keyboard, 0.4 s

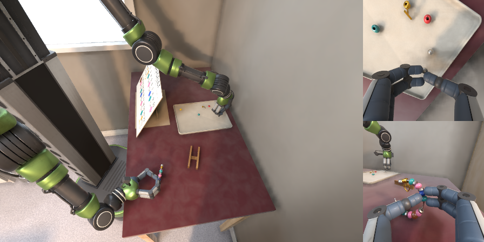R -71 674 251, 96 -4 29, 27 -19 -94, 4, tips 0 -11 129, 12 9 131, -12 11 131. L 238 700 642, -2 100 -2, 85 3 53, 0, tips 0 8 129, 12 -10 132, -12 -5 129. Base. Camera 732, 2 77 64, 100 -2 0

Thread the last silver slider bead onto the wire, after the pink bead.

R> x4
